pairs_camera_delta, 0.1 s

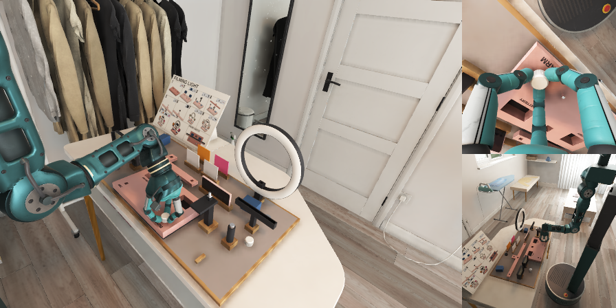R -193 183 707, -11 86 49, -86 -33 38, 19, tips 0 -17 151, 16 9 151, -16 9 151. Base. Camera 595, 11 -85 -51

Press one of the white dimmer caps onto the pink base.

position x=-1 y=+4 z=+3 grip=-15 thumb thumb_x=+0 thumb_y=+15 thumb_z=-8 index index_x=-21 index_y=-11 index_z=-13 middle middle_x=+21 middle_y=-11 middle_z=-13
